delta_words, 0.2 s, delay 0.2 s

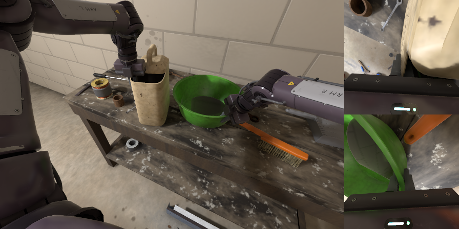R 226 465 468, -23 90 38, 19 42 -89, 10. L -163 358 551, 0 100 2, 100 0 -6, 3. Head 26 43. Camera 1408, 0 69 73, 100 0 0

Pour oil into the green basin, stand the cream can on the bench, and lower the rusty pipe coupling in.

R left 1 down 2 tipaway 0 open 40 L right 1 down 2 away 1 tipaway 0 open 27
